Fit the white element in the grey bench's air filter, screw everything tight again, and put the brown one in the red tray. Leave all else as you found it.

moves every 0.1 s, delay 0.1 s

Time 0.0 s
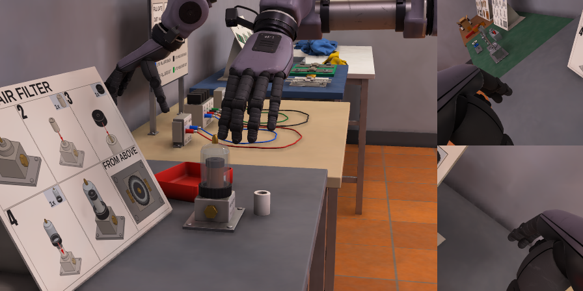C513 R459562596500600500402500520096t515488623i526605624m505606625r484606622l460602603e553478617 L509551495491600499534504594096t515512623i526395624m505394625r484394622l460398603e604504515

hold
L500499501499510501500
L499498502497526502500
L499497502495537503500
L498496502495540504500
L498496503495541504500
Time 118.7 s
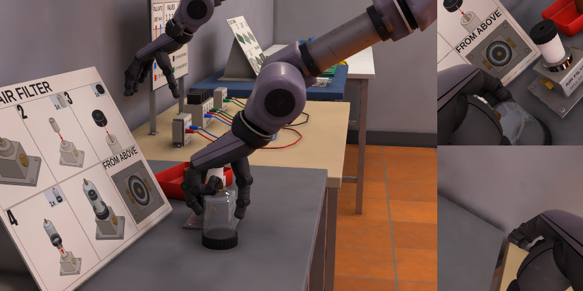C513 R462562644500600500406500534096t515488623i526605624m505606625r484606622l460602603e559478651 L500590518500600500590500456051t515487625i523421625m505422626r489460566l473462560e586493507

Lt500496500
L500498500499499499500t500491499i500504500m500504499r500500499l500500499
L500490500499496499500t501477496i499509499m500510497r500500497l500500497
L500480500500490500500t503467491i499515497m500515495
L500476500500481500500t503473493i499513497m500513495r500500497l500500497
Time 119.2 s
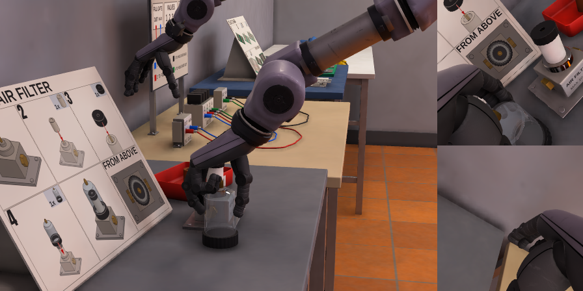C513 R462562644500600500406500534096t515488623i526605624m505606625r484606622l460602603e558478651 L501588518501600499591499458045t515484625i523424626m505424625r489460565l473462559e587492507

L500477501500474500500t502476494i499514497m500514496r500500497l500500498
L500477504500468501500t502482496i499511498m500511497r500500497l500500498
L499474505500463501500t502484498i499509499m500509498r500500497l500500498
L499473507500459501500t501486498i499508499m500508498r500500497l500500498
L498473509500457501500t501487498i499507499l500499498
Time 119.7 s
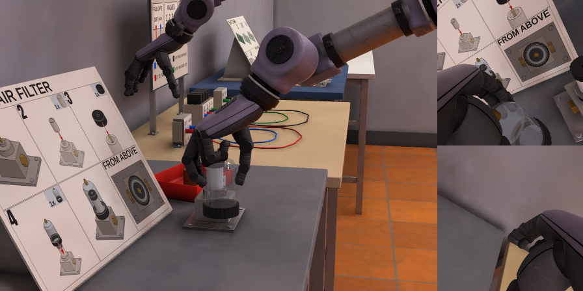C513 R462562644500600500406500534096t515488623i526605624m505606625r484606622l460602603e558478651 L501576519501600500600499504044t515484624i523424625m505425625r489460560l473462555e597492509

L499474511500457500500t501488498i500506499m500507499r500499497l500499498
L498475515500457500500m500506499l500499498
L498478519500457500500t501487499m500507499
L498482522500457499500t501486498r500499499l500499499
L498485525500456499500t501485498i499507499r500498499l500499499
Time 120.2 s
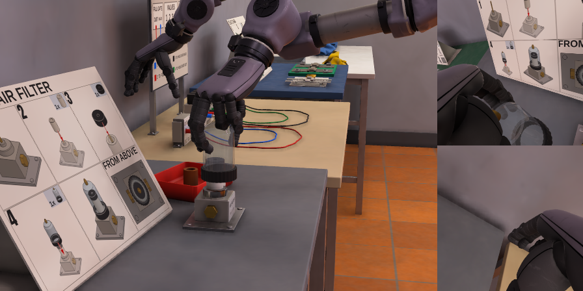C513 R462562644500600500406500534096t515488623i526605624m505606625r484606622l460602603e558478651 L500563525499600500571500571045t515485624i523424625m505425626r488459557l473461552e597500525

L498490527500457499500t501486498m500507498
L498494530500457499500l500499499
L498498530500458499500
L497501530500459499500
L498504528500461498500
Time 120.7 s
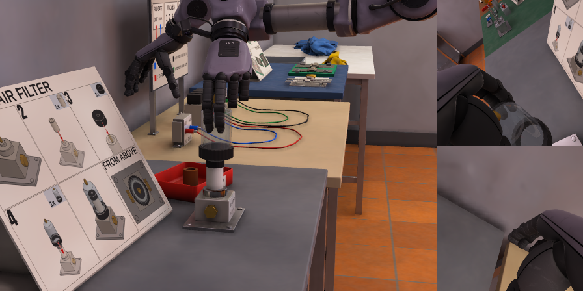C513 R462562644500600500406500534096t515488623i526605624m505606625r484606622l460602603e559478651 L499558538499600500502500600045t515485624i523424625m505425626r488457556l472460551e581505550

L498505522501469498500
L499503513501482499500
hold
hold
hold
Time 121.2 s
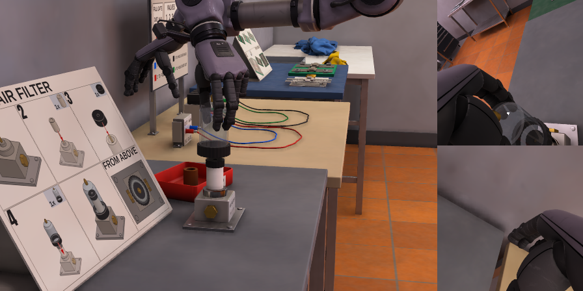C513 R462562644500600500406500534096t515488623i526605624m505606625r484606622l460602603e559478651 L498559547500600500459500591045t515485624i523424625m505425626r488457556l472460551e568504559

L501515499500490499500
L501529499500479499500
L500536499500473500500
L500533500500475500500
L501527500500480500500
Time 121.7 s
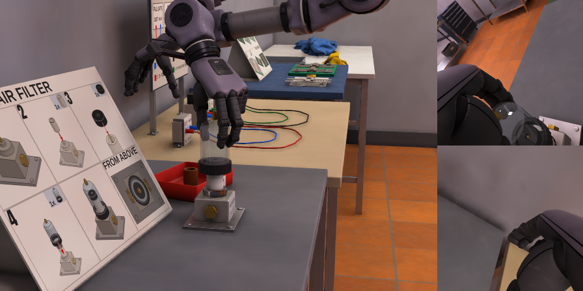C513 R462562644500600500406500534096t515488623i526605624m505606625r484606622l460602603e559478651 L498569547500600500440500580045t515485624i523424625m505425626r488457556l472460551e561502559

L500516500500487500500t502487498i500506499
L500507500500494500500
hold
Lt502485498i500507499m500508498
Lt503483498
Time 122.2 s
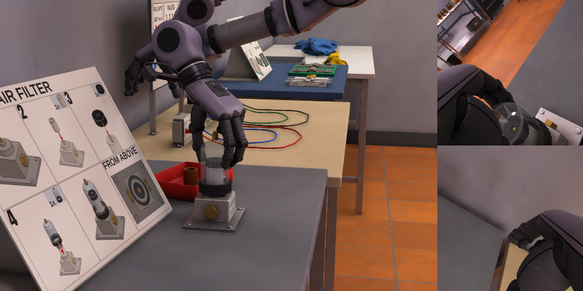C513 R462562644500600500406500534096t515488623i526605624m505606625r484606622l460602603e559478651 L499576547501600500424501565045t514485624i523425625m505425625r488457556l472460551e554500559

L500501499501504500500
L500502499501523501500t503485498
L499502499500544501500t502486498m500507498
L499502500500556500500t502488499i500506500m500507499
L499502500500559500500i500505500m500506499
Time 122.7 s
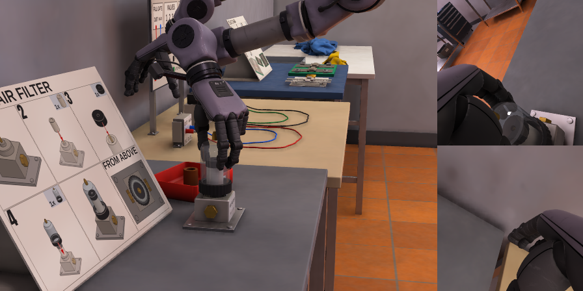C513 R462562644500600500406500534096t515488623i526605624m505606625r484606622l460602603e558478651 L499576547500600501455500589045t515485624i523425625m505425625r488457556l472460551e561502560

L499501500500560501500t502488499
L499501500500560501500t502489499m500505499
L499501500500561501500i500504499
L499501501500559501500t502490499
L500501501500560501500m500504500
